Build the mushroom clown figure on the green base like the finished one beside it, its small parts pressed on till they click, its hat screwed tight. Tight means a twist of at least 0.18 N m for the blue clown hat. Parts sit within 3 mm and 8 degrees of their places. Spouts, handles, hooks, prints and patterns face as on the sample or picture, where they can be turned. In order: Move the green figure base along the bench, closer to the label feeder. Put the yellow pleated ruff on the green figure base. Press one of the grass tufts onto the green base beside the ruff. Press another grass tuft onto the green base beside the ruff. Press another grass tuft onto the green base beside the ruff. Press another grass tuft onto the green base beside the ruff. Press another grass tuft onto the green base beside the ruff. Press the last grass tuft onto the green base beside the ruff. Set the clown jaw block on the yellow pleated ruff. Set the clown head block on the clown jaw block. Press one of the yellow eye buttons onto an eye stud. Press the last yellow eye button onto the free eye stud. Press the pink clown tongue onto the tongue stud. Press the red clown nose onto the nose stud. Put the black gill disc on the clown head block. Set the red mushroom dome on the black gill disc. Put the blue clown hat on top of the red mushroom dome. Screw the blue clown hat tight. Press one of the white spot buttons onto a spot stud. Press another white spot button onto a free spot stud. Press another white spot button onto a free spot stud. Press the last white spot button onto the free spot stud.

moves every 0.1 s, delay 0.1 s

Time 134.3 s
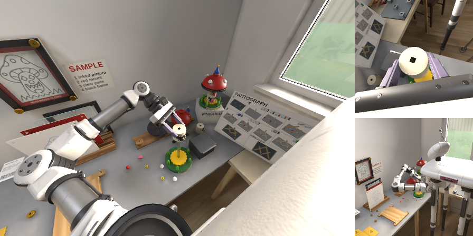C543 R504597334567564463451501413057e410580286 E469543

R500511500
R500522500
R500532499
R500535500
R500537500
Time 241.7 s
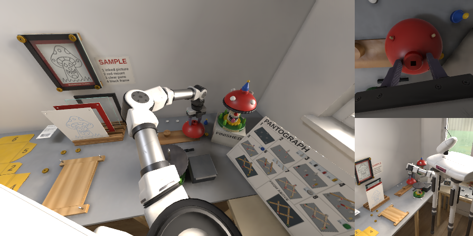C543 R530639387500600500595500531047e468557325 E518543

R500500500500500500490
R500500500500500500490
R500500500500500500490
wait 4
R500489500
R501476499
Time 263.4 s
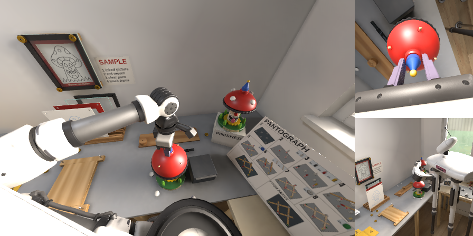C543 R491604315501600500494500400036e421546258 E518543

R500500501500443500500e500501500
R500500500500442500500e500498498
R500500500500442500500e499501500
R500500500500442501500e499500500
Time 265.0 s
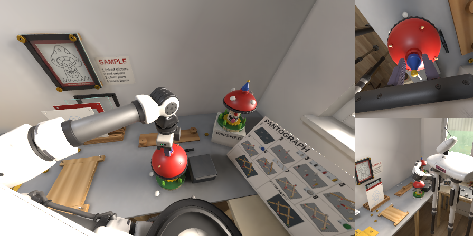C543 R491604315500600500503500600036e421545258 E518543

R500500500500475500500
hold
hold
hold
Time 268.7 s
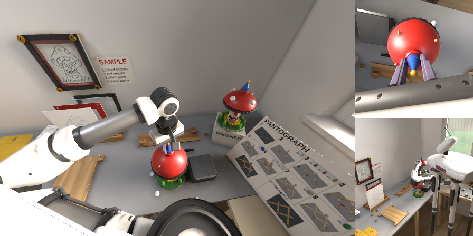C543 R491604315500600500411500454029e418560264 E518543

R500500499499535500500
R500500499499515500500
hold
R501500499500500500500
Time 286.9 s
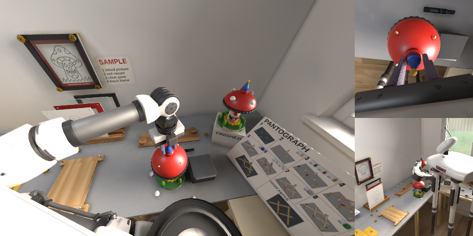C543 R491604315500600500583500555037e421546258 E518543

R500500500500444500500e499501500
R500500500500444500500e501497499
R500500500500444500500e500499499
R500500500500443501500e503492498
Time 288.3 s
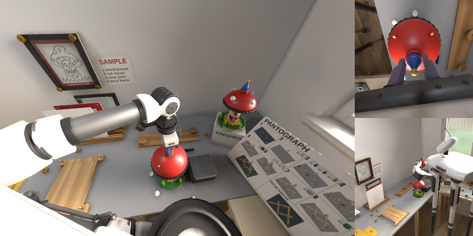C543 R491604315500600500471500596037e422542257 E518543

R500500499500504500500
R500500499500522500500
R500500499500541500500
R500500499500553500500e490533513
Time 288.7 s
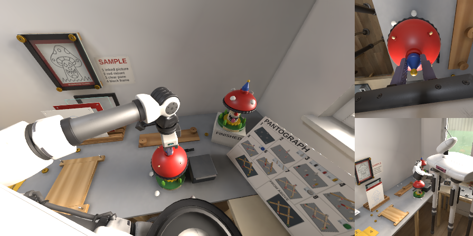C543 R491604315499600500475500597028e422544257 E518543

R501500499499557500500
R501500499499558500500
R501500499499557499500
R501500499500557499500e498515505
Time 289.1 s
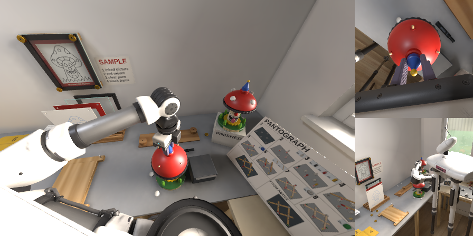C543 R491604315499600500553500585028e419556263 E518543

R501500499500557499500e499506501
R501500499500557500500e500498499
R500500499499557500500e500503502
R500500499499558500500e500500500
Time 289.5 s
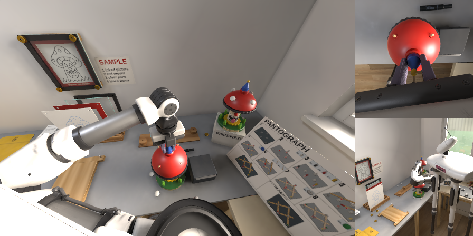C543 R491604315500600501597500524028e418560264 E518543

R500500499499558500500e499503501
R501500499500557500500e500499500
R501500499500556500500e500497499
R501500499500557499500e500500499
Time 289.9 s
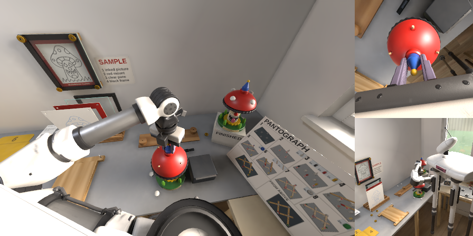C543 R491604315500600500586500449028e418560264 E518543

R500500499499557500500e500499500
R500500499499557500500e500504503
R500500499499557500500e500500501
R500500499499557499500e500502501
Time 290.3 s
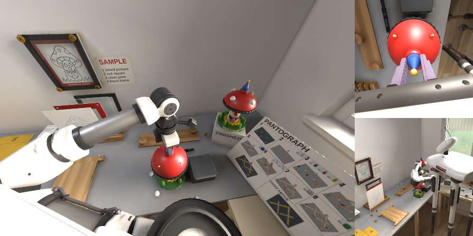C543 R491604315500600500526500403028e418560264 E518543

R500500499499556499500e500495497
R500500499500556500500e500504502
R500500499500556500500e500500500
R500500499500557500500e500500500
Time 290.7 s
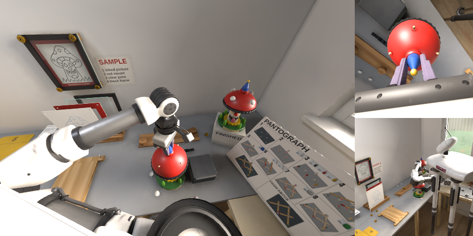C543 R491604315500600500460500409028e418560264 E518543

R500500499499557500500e501494499
R500500499499557500500e500501502
R500500499500553500500e500500500
R500500499500535500500e500500500
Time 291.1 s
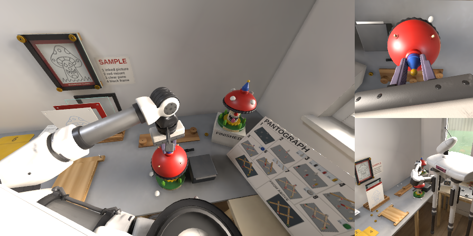C543 R491604315500600500404500472028e418560264 E518543

R500500499500516500500
hold
hold
R501500500500507500500
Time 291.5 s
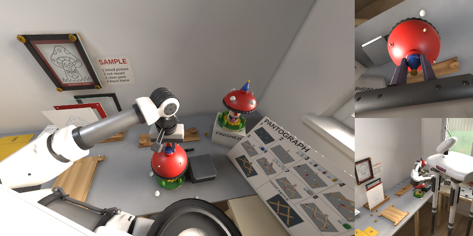C543 R491604315500600500400500503028e418560264 E518543

R501500500500512500500
R501500500500510500500
R500500500500505500500
hold
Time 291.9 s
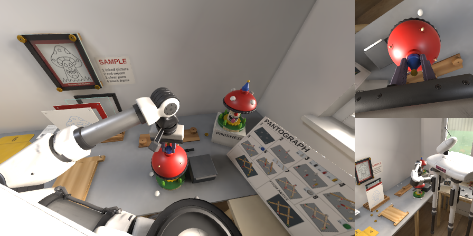C543 R491604315500600500401500512028e418561265 E518543

hold
R501500500500501500510
hold
hold
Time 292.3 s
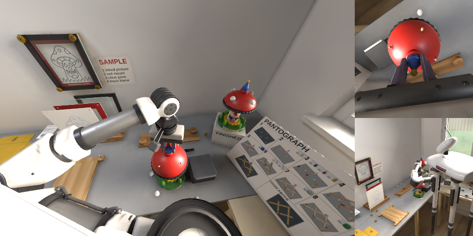C543 R491604315500600500401500513029e418561265 E518543

hold
hold
hold
R500489500e501491498
R500477500e504475493
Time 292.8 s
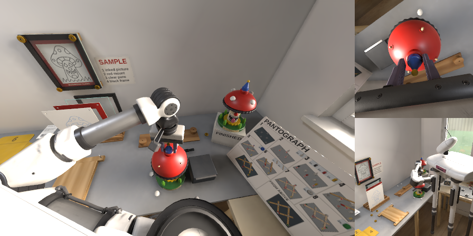C543 R492604315500600500401500514038e418561265 E518543

R500466500e506465489
R500463500e507470492
R500466500e506480497
R500473500e504488500
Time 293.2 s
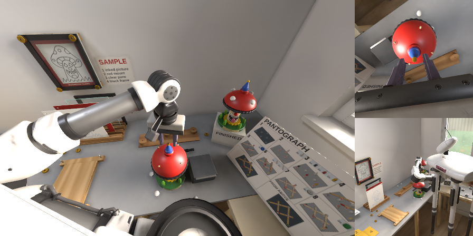C543 R492591315499600500401499514038e420551262 E518543

R500485500e502493500
Re501497500
R500500500
R500500500
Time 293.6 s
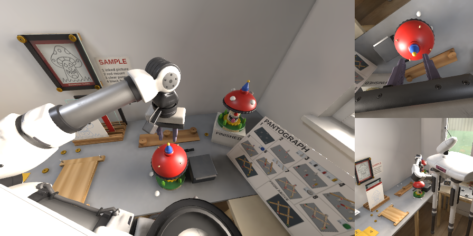C543 R492585315499600500401499514038e421547262 E518543

hold
B498502504
B492506514
B484512529
B475518545
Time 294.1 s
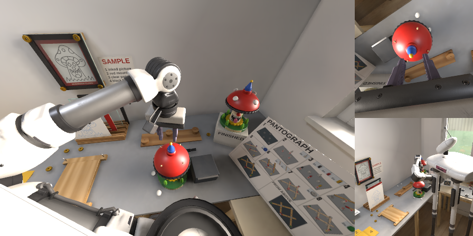C543 R491585314499600500401499514038e422547263 E518543

B468523558
B462526568
B459528573
B458529575
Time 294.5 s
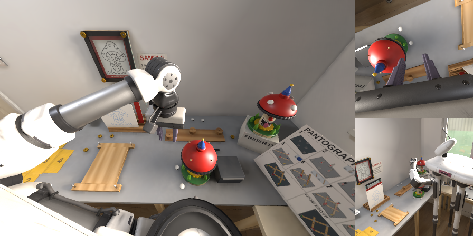C543 R492585315499600500401499514038e425547265 E518543

B460529573
B463526568
B468522558
B475517545
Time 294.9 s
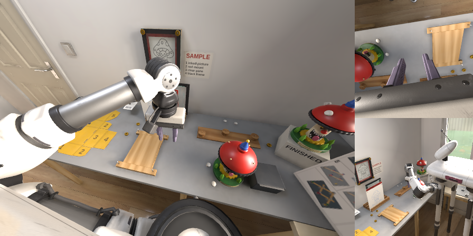C543 R492585315500600500401500514038e425547265 E518543

B484512530
B493506515
hold
hold
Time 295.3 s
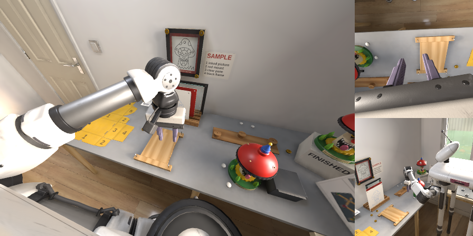C543 R492585315500600500401500514038e422547262 E518543

hold
hold
hold
hold
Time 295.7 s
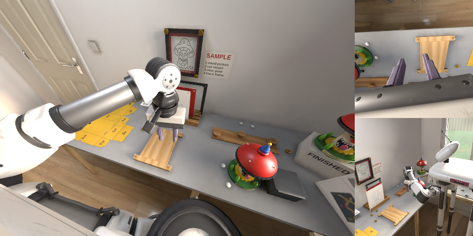C543 R492585315499600500401499514038e421547262 E518543

R502501500498497499500
R505503500496493498500
R511508501494489496500
R518513502493486495500
R525518503491484494500
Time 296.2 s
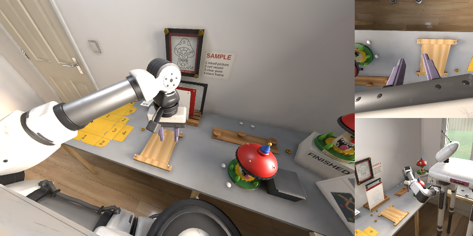C543 R494587315502600495400502505038e422546264 E518543

R530522504491483494500e508495521
R534525506491483494500
R536527506491483495500e507510533
R539529507491483494500e507523539
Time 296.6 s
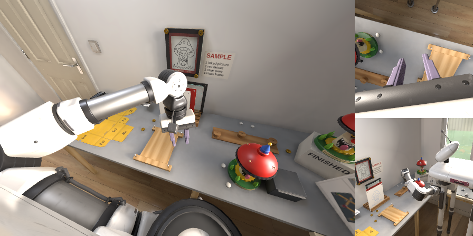C543 R505595316512598484402509482038e425545272 E518543

R540530507491483494500e507523536
R541531507491483494500e510517532
R541531507491483494500e512513530
R542533507491483494500
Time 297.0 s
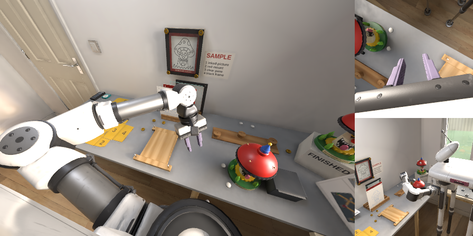C543 R521607318524594476410512458038e429552287 E518543

R542534508491483494500
R542534508491483494500
R541534508491482494500
R540535507491482494500
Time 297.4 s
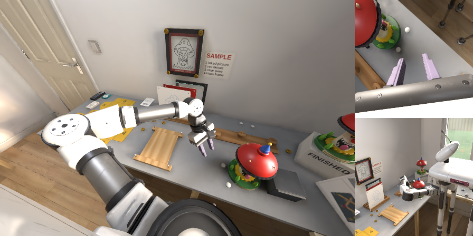C543 R535618321536589471421512439038e435559299 E518543

R539535507492483494500
R538535507492483494500
R536534507492483494500
R531533506492483494500e511524513
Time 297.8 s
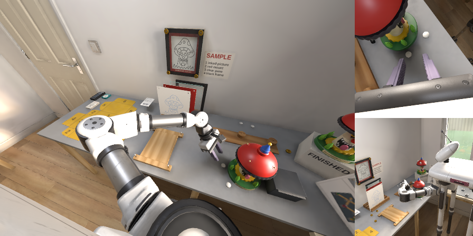C543 R551632323549582470439508421038e441569309 E518543

R525530504492485494500e508521509
R517523502494488495500e504516505
R510516501496491497500
R504508500
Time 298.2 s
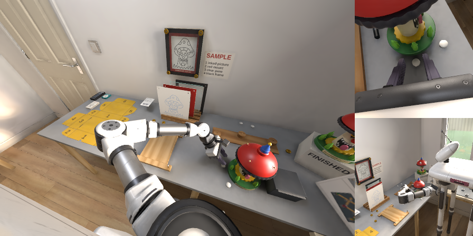C543 R563645325562574473458502409038e445578313 E518543

hold
R500500500500500500500
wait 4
R500500501
hold
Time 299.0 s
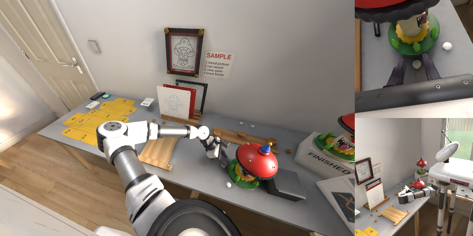C543 R565647325564572474463500407038e445579313 E518543

hold
hold
R502508499
R503516498
R504523498
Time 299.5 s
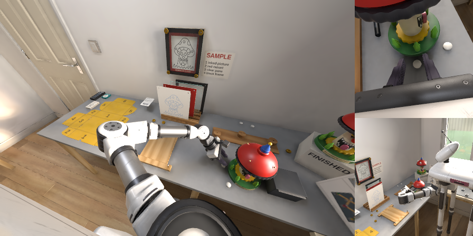C543 R565647325564572474463500407038e445579313 E518543

R504524499
R503522499
R501516499
R500508500
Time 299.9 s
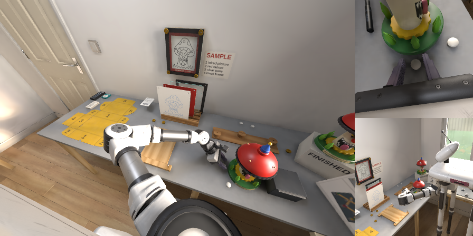C543 R567656325564572474463500407038e448584315 E518543

R500503500
hold
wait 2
R499500500500500500462
hold
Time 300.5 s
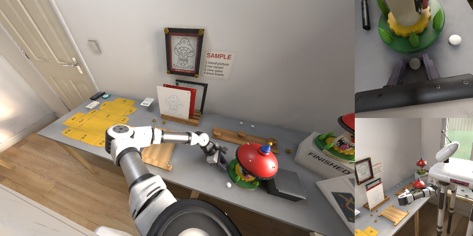C543 R567659324564572474463500407038e448586315 E518543

R500500500
hold
hold
hold
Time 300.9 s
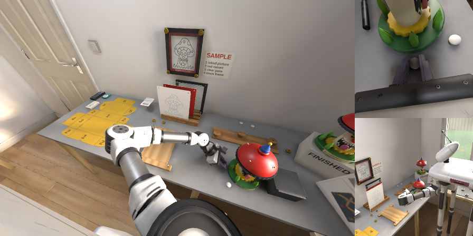C543 R567659324564572474463500407023e448586315 E518543

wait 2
R498491502
R495482506499499500500
R486475515495496499500
R479472523492493498500
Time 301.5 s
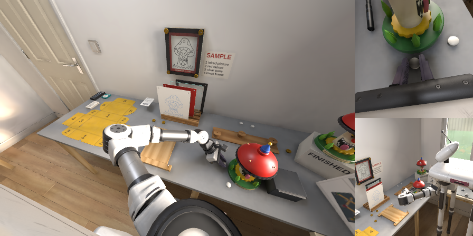C543 R566655326565572474464499407023e447584314 E518543

R476466527489490498500
R480462525487489498500
R486460521486488498500
R492460516485488498500
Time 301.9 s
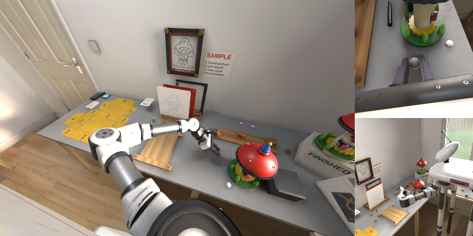C543 R558643335569567473475487404023e440582308 E518543

R496461512485487498500
R500462510486487498500
R502464507486488498500
R504466505486488498500
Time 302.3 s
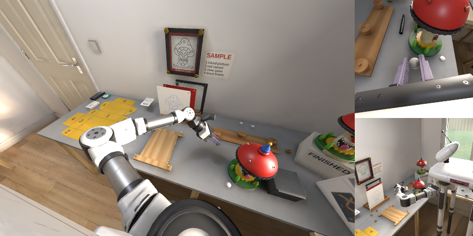C543 R556626341576559473493466406023e438578306 E518543

R507469503485488498500
R511471500485488498500
R517474494486488497500
R523479488487487497500
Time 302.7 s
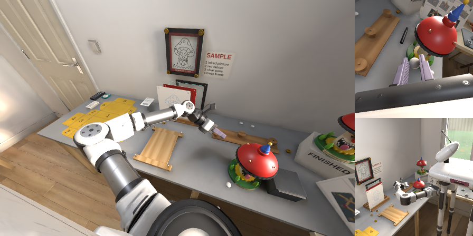C543 R559613342582552475507447415023e437573305 E518543

R529486481488488498500
R532492477489491499500
R528498478492494499500
R520501484495496499500
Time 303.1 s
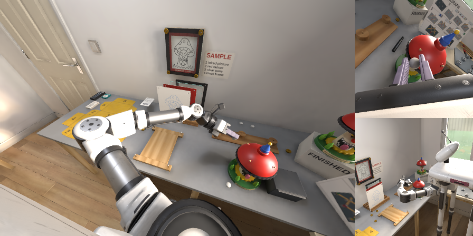C543 R570608334586547479518434427023e439568306 E518543

R510501491
hold
hold
hold
R509500502
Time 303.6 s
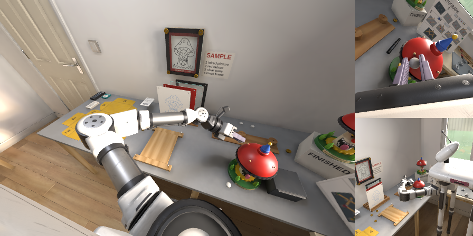C543 R574609330587545480519432429023e441566308 E518543

R518500504
R521501504499501501500
R517501503
R510502499e511494508
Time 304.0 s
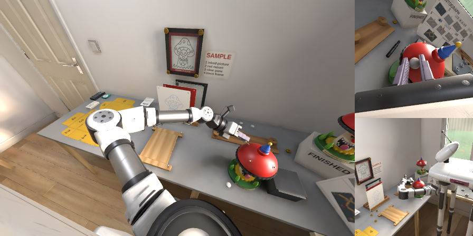C543 R580609332586546479519432430023e445566312 E518543

R505504497e504495503
R502505496e501498501
R502505496e501501501
R502505496e501501501
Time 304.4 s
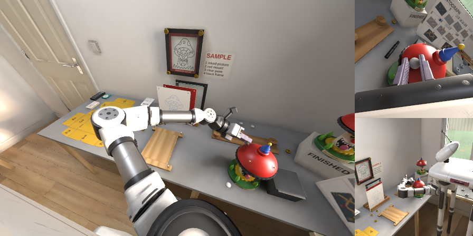C543 R582611331586546479519431430023e448565314 E518543

R503506495e500501501
R503507494e502502502
R503507494
R503507494
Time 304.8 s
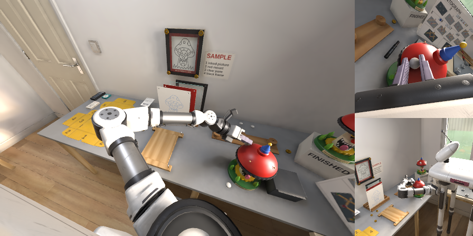C543 R583612329587545479519432430023e448565315 E518543

R503506495
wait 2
R501503498
R501501499
R500499501
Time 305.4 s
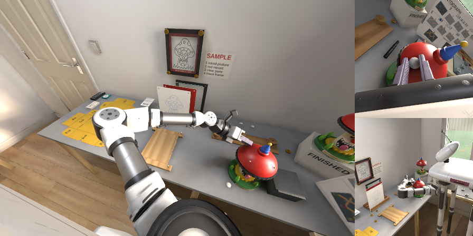C543 R583613329587545479519431430023e448566315 E518543

R499497502
hold
hold
R499497502500499499510
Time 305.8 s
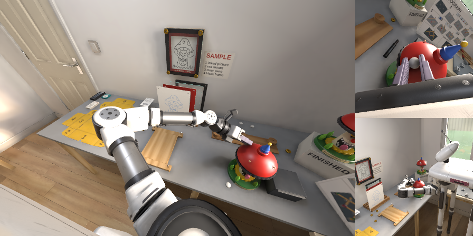C543 R583613329586546478519431430023e448565315 E518543

hold
hold
R499497503501500500500
R499497502
R500500500500500500500
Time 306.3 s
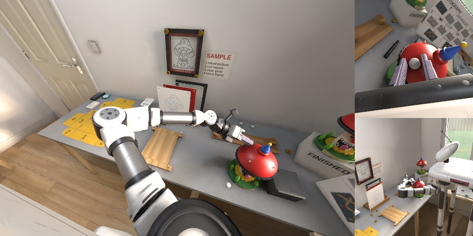C543 R583612329586546479519431430032e448565315 E518543

hold
hold
hold
R490494503
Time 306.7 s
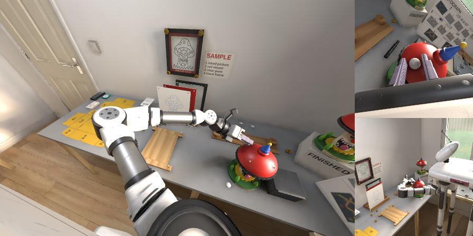C543 R583612330586546479519432430033e448565315 E518543

R480488506
R469485509501502500500
R463487509503504499500
R455493508506509499500
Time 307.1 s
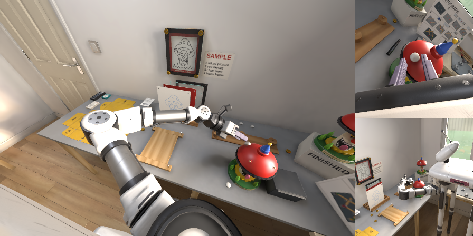C543 R576608332586546478519432429033e443565310 E518543

R451499504509513499500
R455505498511516499500
R464511492512517499500
R474516487512518498500
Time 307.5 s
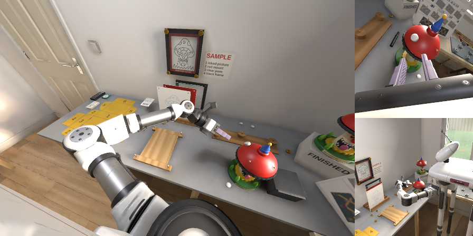C543 R556608333582548470504442419033e434572301 E518543

R481520484512518498500
R487522482512517499500
R491523480512517499500
R494525478512517499500
